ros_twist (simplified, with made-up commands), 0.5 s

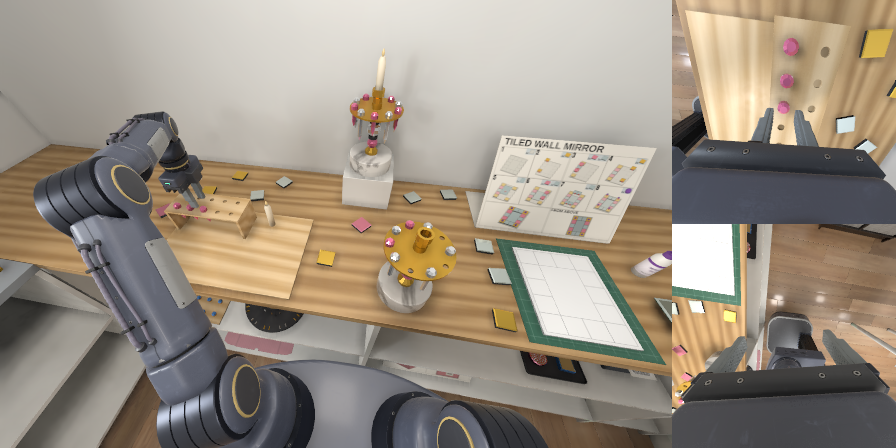R 118 -483 1193, 0 0 -100, -98 -21 0, 110. L 523 500 997, 0 0 -100, 100 -1 0, 29. Base. Head 8 49. Camera 49 11 1504, 65 9 -75, 14 -99 0

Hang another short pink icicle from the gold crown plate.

right_twist: {linear: {x: 0.000, y: 0.000, z: 0.000}, angular: {x: 0.00, y: 0.00, z: 0.00}}
right_gripper: {position: 0.110}
left_twist: {linear: {x: 0.000, y: -0.002, z: -0.061}, angular: {x: 0.00, y: 0.00, z: 0.02}}
left_gripper: {position: 0.029}
cmd_vel: {linear: {x: 0.000, y: 0.000}, angular: {z: 0.000}}
head: {pan: 0.00, tilt: 0.00}
